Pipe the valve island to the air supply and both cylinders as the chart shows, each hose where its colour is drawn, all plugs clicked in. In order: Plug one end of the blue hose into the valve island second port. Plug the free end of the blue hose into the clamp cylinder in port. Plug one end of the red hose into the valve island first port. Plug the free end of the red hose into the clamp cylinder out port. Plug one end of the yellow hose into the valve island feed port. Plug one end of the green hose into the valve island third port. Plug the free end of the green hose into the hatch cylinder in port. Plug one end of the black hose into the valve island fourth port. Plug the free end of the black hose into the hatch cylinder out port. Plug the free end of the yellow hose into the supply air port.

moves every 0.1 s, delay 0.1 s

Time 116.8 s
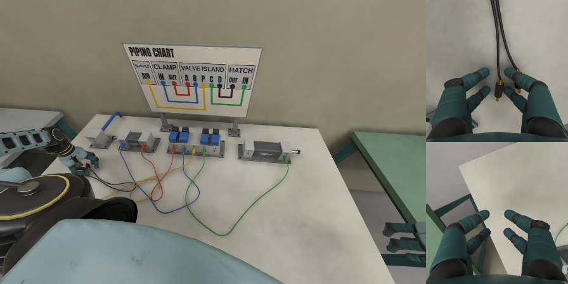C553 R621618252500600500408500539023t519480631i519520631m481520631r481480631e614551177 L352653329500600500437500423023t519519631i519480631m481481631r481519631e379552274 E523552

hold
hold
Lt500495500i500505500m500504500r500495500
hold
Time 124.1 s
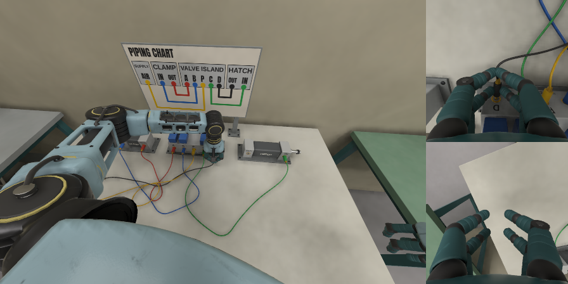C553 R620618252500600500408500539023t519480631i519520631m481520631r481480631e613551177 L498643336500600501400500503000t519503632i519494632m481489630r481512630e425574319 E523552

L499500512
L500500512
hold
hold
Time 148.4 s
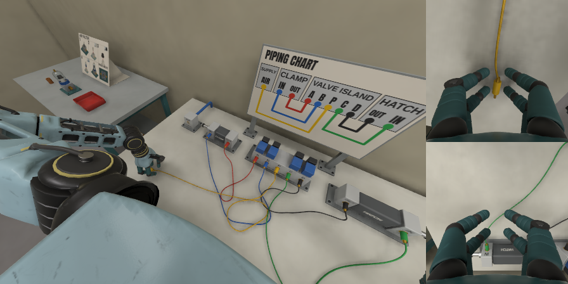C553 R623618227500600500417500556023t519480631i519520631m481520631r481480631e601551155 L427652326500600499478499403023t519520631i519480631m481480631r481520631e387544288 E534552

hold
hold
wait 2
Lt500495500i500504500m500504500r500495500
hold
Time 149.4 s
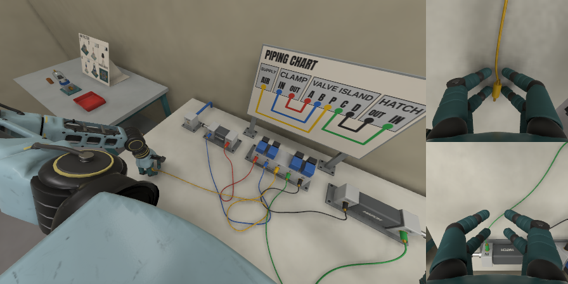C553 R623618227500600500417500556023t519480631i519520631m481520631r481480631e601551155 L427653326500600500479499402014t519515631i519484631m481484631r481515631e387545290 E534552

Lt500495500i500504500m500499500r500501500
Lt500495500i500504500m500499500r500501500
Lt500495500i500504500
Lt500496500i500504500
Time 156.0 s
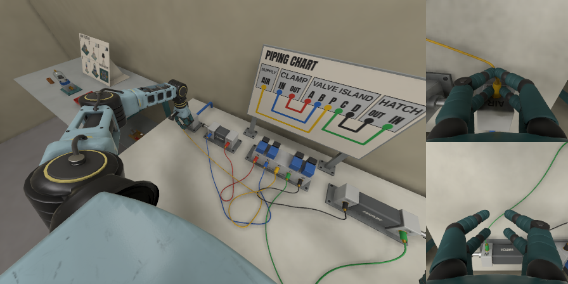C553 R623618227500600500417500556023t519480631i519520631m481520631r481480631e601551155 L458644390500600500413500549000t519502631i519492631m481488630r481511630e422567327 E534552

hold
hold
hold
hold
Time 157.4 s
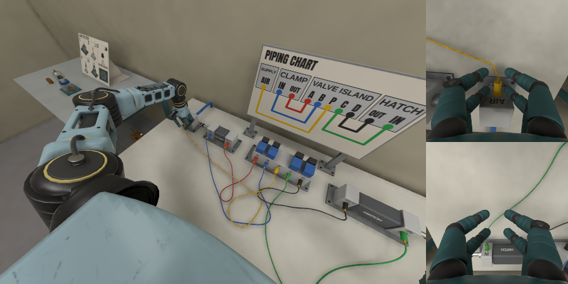C553 R623618227500600500417500556023t519480631i519520631m481520631r481480631e601551154 L458641388500600500413500550025t519520631i519479631m481480631r481521631e418566325 E534552

L491464456500503500500
L490469445499503500500
L490474438499503500500
L490477436498503500500
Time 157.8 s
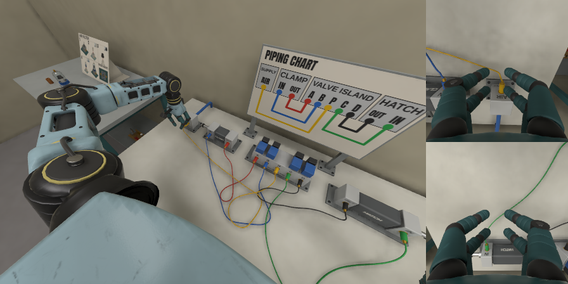C553 R623618227500600500417500556023t519480631i519520631m481520631r481480631e601551154 L455629376500600502415499552023t519519631i519480631m481480631r481520631e407560318 E534552

L491480438498503500500
L491482442498503500500
L493485451498503500500e479488471
L494488462
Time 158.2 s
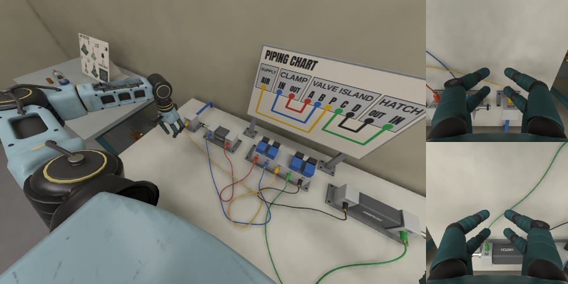C553 R623618227500600500417500556023t519480631i519520631m481520631r481480631e601551155 L452621356500600502416499555023t519519631i519480631m481480631r481520631e395552306 E534552

L496492476
L497496487
L499498494
hold
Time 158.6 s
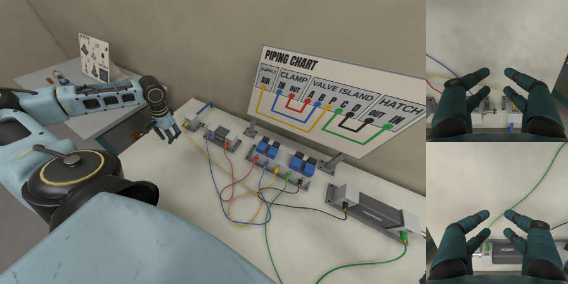C553 R623618227500600500417500556023t519480631i519520631m481520631r481480631e601551155 L451618346500600501417499556023t519519631i519480631m481480631r481520631e391550300 E534552

hold
hold
hold
L499500499
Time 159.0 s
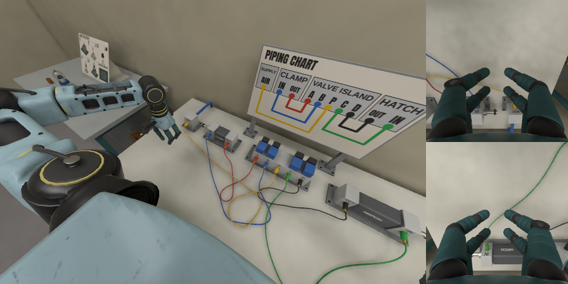C553 R623618227500600500417500556023t519480631i519520631m481520631r481480631e601551155 L451618345500600500417500556023t519519631i519480631m481480631r481520631e391550299 E534552

hold
hold
hold
hold
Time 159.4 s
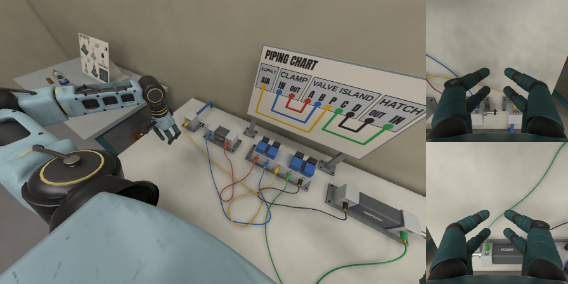C553 R623618227500600500417500556023t519480631i519520631m481520631r481480631e601551155 L451618345500600500417500556023t519519631i519480631m481480631r481520631e391550299 E534552

done
